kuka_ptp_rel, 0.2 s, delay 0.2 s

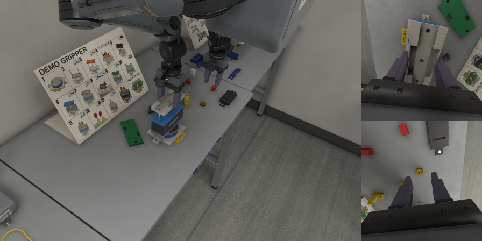R joints 58 56 -122 121 -42 -42 52, 193 -256 121, -1 0 -100, -100 0 1, 40. L joints 68 4 -118 105 -67 -28 100, 244 -1 161, 0 0 -100, 100 0 0, 55. Torso joints 648. Base. Camera -190 706 858, 34 -64 -69, -84 -54 8

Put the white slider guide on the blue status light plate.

L: PTP_REL {A1 -1.58, A2 -0.18, A3 -1.04, A4 -2.53, A5 2.03, A6 -0.66, A7 -2.40}
L: GRIP(46.5)
